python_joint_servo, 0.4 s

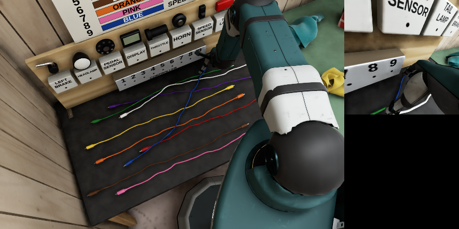R joints 63 89 75 -22 41, 366 -522 42, 41 6 -91, -8 -99 -11, 61, tips 15 -5 124, 15 98 125, 6 44 75. Torso joints 935. Base. Camera 188 181 990, 21 -39 -90, -92 -39 -4
arm.servo_j([1.096, 1.549, 1.316, -0.383, 0.715])
arm.gripper.move(0.061)
arm.move_thumb(0.015, -0.005, 0.124)
arm.move_index(0.015, 0.098, 0.125)
arm.move_middle(0.006, 0.044, 0.075)
torso.move(0.935)
base.move(0.000, 0.000, 0.000)

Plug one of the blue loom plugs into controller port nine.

arm.servo_j([1.098, 1.600, 1.266, -0.385, 0.717])
arm.gripper.move(0.060)
arm.move_thumb(0.016, -0.004, 0.124)
arm.move_index(0.016, 0.098, 0.125)
